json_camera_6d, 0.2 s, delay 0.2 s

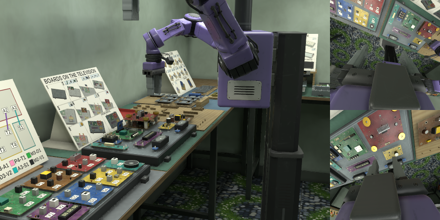R -44 -76 1705, 1 98 22, 53 -19 82, 41. L -106 -294 1309, -1 98 21, 13 -21 97, 94. Base. Camera 1275, 1 -98 -21
{"right": {"position": [-0.044, -0.076, 1.705], "rotation": [-0.845, -0.110, 0.523, 0.534, -0.187, 0.824], "gripper": 0.041}, "left": {"position": [-0.106, -0.294, 1.309], "rotation": [-0.992, -0.032, 0.122, 0.126, -0.207, 0.970], "gripper": 0.094}, "base": [0.000, 0.000, 0.000]}

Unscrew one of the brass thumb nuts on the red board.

{"right": {"position": [-0.077, 0.000, 1.693], "rotation": [-0.741, -0.147, 0.655, 0.671, -0.149, 0.726], "gripper": 0.038}, "left": {"position": [-0.106, -0.294, 1.309], "rotation": [-0.992, -0.031, 0.122, 0.126, -0.208, 0.970], "gripper": 0.094}, "base": [0.000, 0.000, 0.000]}
